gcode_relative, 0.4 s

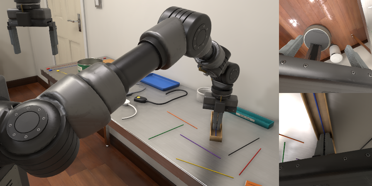R 553 -649 19, 0 0 -100, -18 -98 0, 2. L 454 -59 308, 0 0 -100, 0 -100 0, 110. Camera -246 -456 484, 91 10 -40, 11 -99 0

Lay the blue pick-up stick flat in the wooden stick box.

T1 G91 G1 X0.1 Y-0.3 Z-0.3 A0.0 B0.0 C0.0 S9.5
